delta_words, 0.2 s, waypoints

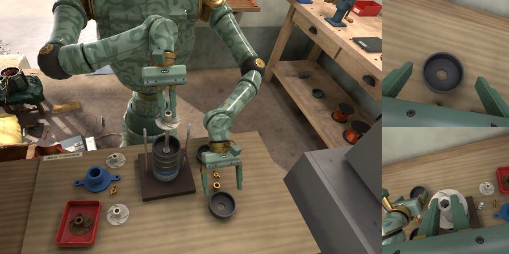R -16 457 453, 16 71 -68, -97 1 -22, 18. L 171 689 364, 16 70 -70, -97 0 -23, 102. Base. Camera 782, 7 74 67, 100 -10 0

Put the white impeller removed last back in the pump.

R left 1 down 21 close 18 L down 14 near 5 B500500500
